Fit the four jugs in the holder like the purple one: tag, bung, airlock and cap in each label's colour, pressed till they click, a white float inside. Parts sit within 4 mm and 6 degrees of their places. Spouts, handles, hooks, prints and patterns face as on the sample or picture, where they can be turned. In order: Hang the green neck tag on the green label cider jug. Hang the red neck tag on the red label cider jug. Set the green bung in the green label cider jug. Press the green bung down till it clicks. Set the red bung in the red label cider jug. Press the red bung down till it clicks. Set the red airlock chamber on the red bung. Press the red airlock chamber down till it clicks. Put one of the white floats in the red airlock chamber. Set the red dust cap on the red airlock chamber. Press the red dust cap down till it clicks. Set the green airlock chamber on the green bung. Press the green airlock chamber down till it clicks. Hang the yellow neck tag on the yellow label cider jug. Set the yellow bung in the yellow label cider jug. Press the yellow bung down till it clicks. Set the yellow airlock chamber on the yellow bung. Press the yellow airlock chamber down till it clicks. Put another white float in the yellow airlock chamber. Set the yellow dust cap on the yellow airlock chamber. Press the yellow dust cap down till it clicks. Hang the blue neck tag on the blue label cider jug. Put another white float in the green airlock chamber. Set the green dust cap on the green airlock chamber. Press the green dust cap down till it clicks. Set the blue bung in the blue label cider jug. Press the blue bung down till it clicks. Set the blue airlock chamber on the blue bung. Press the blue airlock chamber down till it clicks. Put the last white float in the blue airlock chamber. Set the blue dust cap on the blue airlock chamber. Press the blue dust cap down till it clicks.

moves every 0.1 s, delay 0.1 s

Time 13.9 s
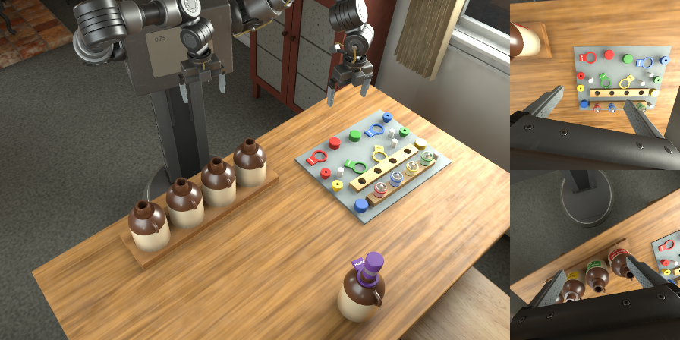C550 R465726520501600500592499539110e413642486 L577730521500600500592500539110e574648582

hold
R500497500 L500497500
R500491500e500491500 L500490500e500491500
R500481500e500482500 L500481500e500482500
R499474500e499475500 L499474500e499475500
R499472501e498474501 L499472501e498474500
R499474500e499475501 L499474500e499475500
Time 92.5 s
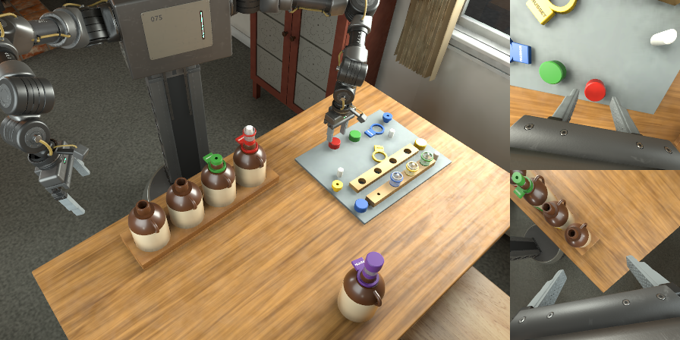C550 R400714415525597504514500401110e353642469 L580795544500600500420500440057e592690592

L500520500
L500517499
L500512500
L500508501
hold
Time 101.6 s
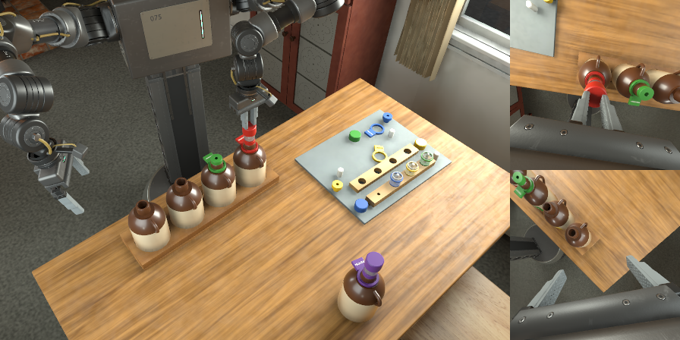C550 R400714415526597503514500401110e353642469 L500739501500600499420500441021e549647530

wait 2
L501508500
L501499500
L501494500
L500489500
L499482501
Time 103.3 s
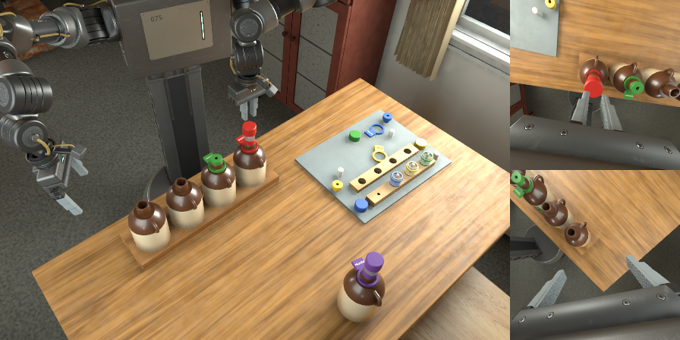C550 R396713414525597502511499401110e351642468 L499729497500600499418499443021e548641527

L499502494 B536499454
B529499464
B515500480
R501495506
R503493510 L502497511
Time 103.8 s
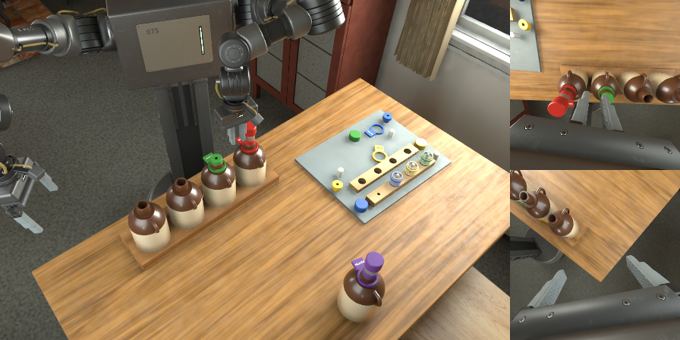C550 R381716404526597501501501400110e342642467 L492730476500600501412500452021e545641504

hold
hold
R499505494
hold
hold
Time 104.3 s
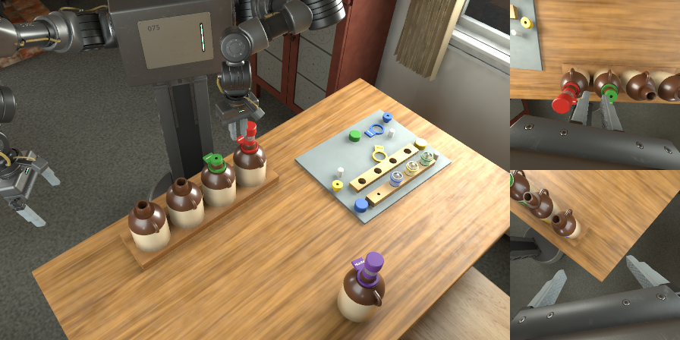C550 R381715406526597501501500400110e343642467 L492730478500600500412500452021e545641505

hold
hold
hold
L506497499500500500536
L515495501500499499500
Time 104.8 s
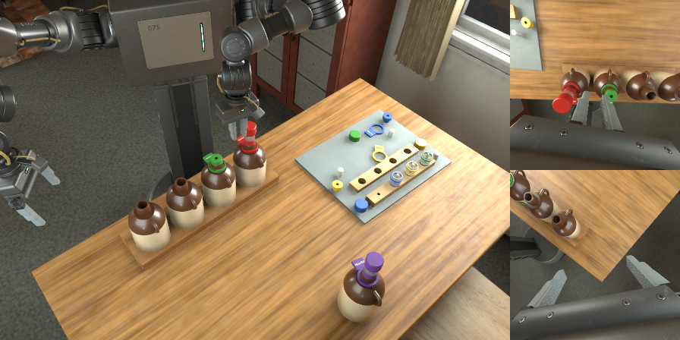C550 R381714407526597500501500400110e342642467 L493729479500600500412500452021e546641505

L534496508499497499500e523488522
L551501513499496499500e535490530
L564506516498496499500e546499536
L568511515498496499500e550511537
L570515514498495499500e550516540
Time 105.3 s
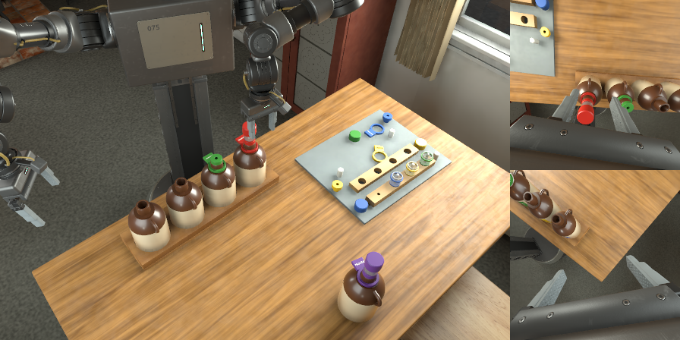C550 R382714407526597500501500400110e342642467 L516730484502600497415500447057e563640519

L570516514498495498500
L569517516498495498500
L568517516498495498500
L570519516498495498500e536524545
L569520515498495498500e530523544
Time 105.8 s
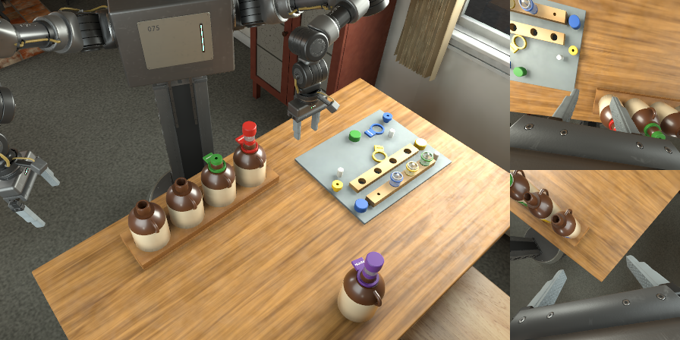C550 R381714407526597500501500400110e342642467 L549739491504600494420500440057e583650540

L569520515498495498500e527525544
L568520515498495498500e523526542
L567520515498496498500e519527539
L568521515498496497500
L568522514498495497500
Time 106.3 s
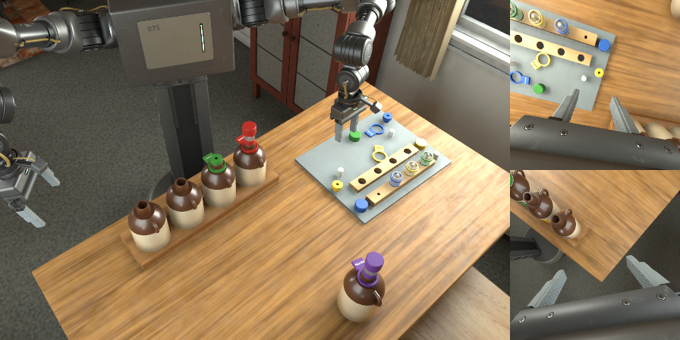C550 R381714407526597500501500400110e342642467 L582749499507599492424500435057e594663560

L568522514498495497500
L568523514498495498500
L568523514498495498500
L568524514498495498500e504521512
L567524513498495497500e503522506
